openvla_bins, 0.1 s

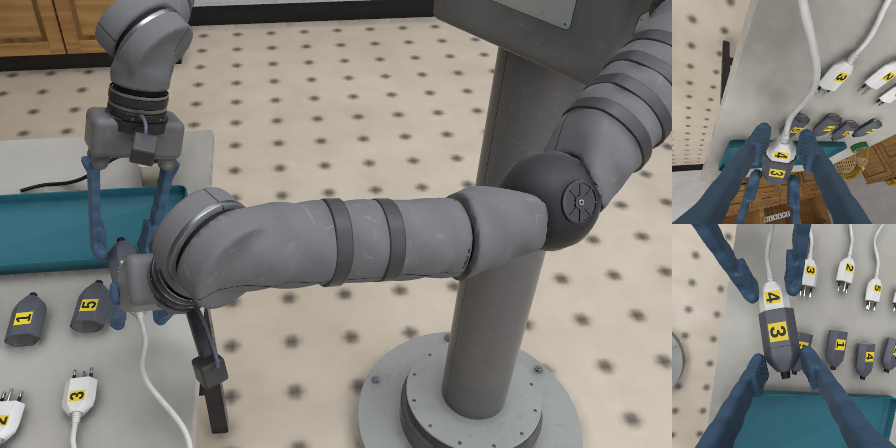R -255 23 823, -21 89 40, -85 3 -52, 39. L -219 97 769, -48 31 82, -86 4 -52, 32. Camera 658, 0 -77 -64

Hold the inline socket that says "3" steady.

128 128 128 128 128 128 59 127 125 130 128 128 128 1
